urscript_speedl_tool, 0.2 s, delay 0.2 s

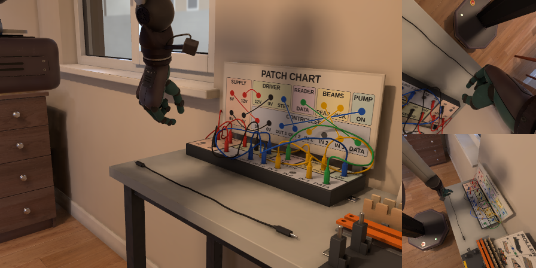R -56 175 862, 42 65 63, -56 73 -39, 7, tips 15 31 124, 15 63 125, 6 44 74, -10 40 66, -22 39 59. Base. Camera 332, 0 25 97, 100 -1 0

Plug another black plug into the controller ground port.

speedl(in_tool([0.001, 0.191, 0.026, -0.37, 1.12, 2.51]), a=5)
rq_move(235)
set_thumb([0.000, 0.000, 0.000])
set_index([0.000, 0.000, 0.000])
set_middle([0.000, 0.000, 0.000])
set_ring([0.000, 0.000, 0.000])
set_little([0.000, 0.000, 0.000])
set_base([0.000, 0.000, 0.00])
